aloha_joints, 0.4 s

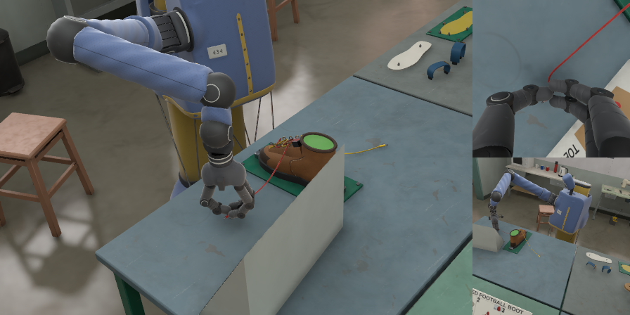R joints 127 42 -129 91 -76 29 80, 820 -379 834, -2 5 -100, 59 81 3, 0, tips 0 -8 158, 15 4 159, -15 7 160. Torso joints 405. Base. Camera 1942 -880 1911, -73 35 -59, 49 87 -9
[2.216, 0.725, -2.252, 1.589, -1.321, 0.501, 1.392, 0.00, 0.000, -0.008, 0.158, 0.015, 0.004, 0.159, -0.015, 0.007, 0.160, 0.405, 0.000, 0.000, 0.000]

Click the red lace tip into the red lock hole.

[2.184, 0.740, -2.245, 1.605, -1.292, 0.461, 1.409, 0.00, 0.000, -0.007, 0.157, 0.015, 0.004, 0.159, -0.015, 0.006, 0.159, 0.405, 0.000, 0.000, 0.000]
